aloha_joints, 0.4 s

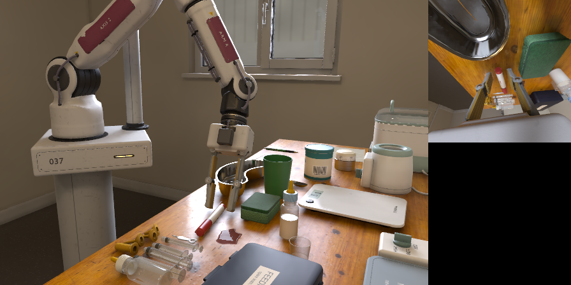R joints -55 44 108 -47 39 -46, 404 325 26, 37 -29 -88, 62 79 0, 40. Camera 1091 101 333, -93 28 -23, 29 96 0
[-0.963, 0.774, 1.886, -0.827, 0.689, -0.806, 0.28]

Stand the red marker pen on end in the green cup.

[-0.963, 0.776, 1.886, -0.830, 0.687, -0.803, 0.08]
